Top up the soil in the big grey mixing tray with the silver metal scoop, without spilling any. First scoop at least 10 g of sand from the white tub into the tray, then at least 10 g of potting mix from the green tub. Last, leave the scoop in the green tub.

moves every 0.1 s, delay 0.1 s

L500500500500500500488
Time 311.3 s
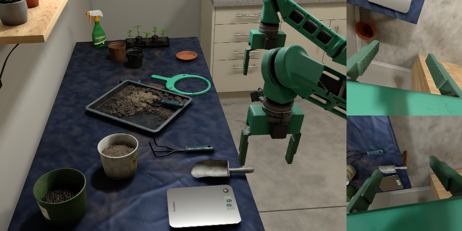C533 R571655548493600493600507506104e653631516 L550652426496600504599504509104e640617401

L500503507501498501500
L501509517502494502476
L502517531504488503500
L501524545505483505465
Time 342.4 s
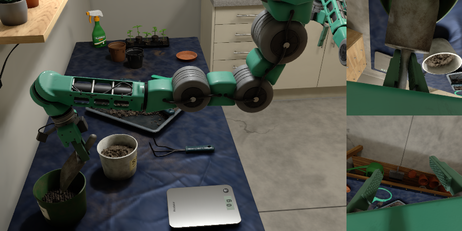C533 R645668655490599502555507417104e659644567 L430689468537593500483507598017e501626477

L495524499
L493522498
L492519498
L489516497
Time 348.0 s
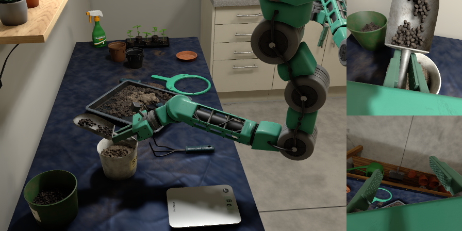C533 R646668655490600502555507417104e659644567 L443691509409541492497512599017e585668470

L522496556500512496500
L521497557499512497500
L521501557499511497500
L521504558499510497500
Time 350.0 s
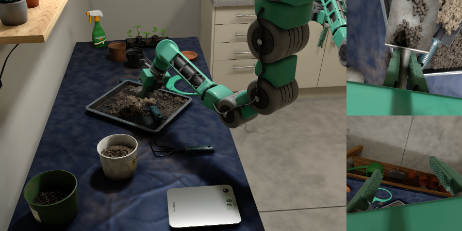C533 R646668655490600502555507417104e659644567 L460701587463593502583533545017e540659512

L486486501473517500500
L487485503473518502500
L488486507473517505500
L491489509474517507500
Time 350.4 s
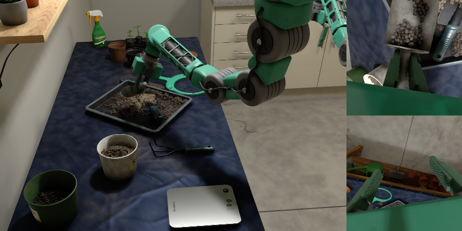C533 R646668655490600502555507417104e659644567 L455695587460589478589543511017e534647526

L493491512475517509500
L495492513475518510500
L496492515475518511500
L498493516476517512500
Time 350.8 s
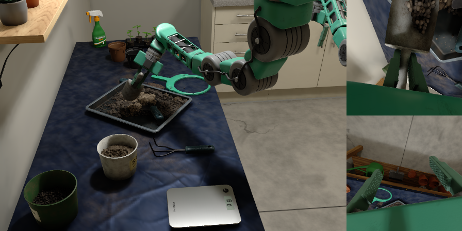C533 R646668655490600502555507417104e659644567 L452691593441570460581551470017e534639537

L501494516477517513500
L505496515479517515500
L508500513480517516500
L510502512482516517500
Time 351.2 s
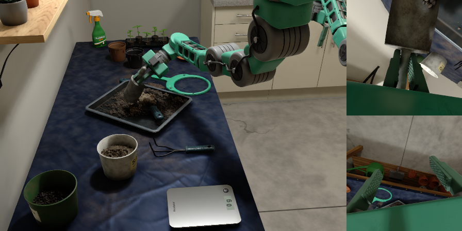C533 R646668655490600502555507417104e659644567 L452689599419541458559548435017e539639541

L510501510483515518500
L510501508485515517500
L511502506486514517500
L512501505488514518500
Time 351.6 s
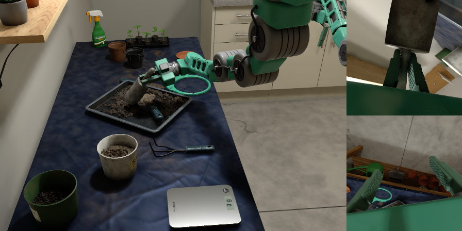C533 R646668655490600502555507417104e659644567 L457690604404506474526539412017e545646539

L510500503491511515500
L507500501494507510500
L503500501497504505500
hold
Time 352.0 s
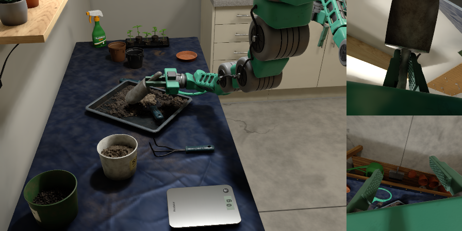C533 R646668655490600502555507417104e659644567 L461691605402489486509532406017e547651535

hold
L499499500
hold
hold
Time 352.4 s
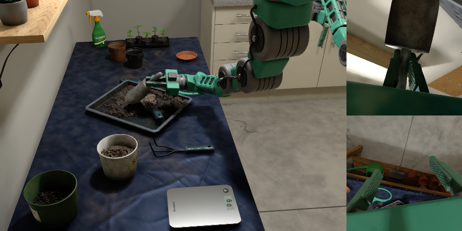C533 R646668655490600502555507417104e659644567 L461690605402489486509532406017e547651534

hold
hold
hold
hold
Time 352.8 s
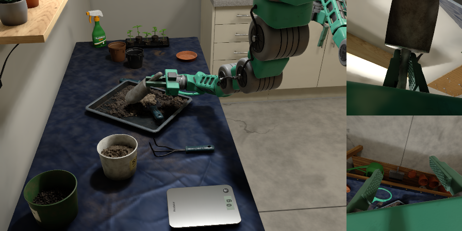C533 R646668655490600502555507417104e659644567 L461690605402489486509532406017e547651534

hold
L497496500503497497500
L494490499505493492500
L488482497509489486500
